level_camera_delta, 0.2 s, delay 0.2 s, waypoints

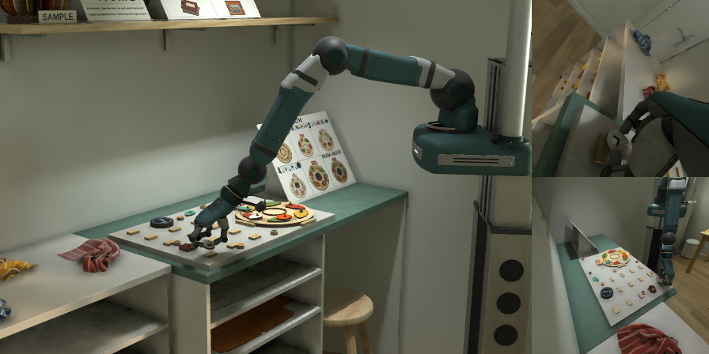R -151 631 1809, -11 97 22, -90 0 -44, 16, tips 17 25 106, 18 68 108, 6 44 67. Base. Camera 676, 0 24 97, 100 0 0

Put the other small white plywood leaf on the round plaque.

R502498502500501499485t500502499i501496499m500500499 B500500500
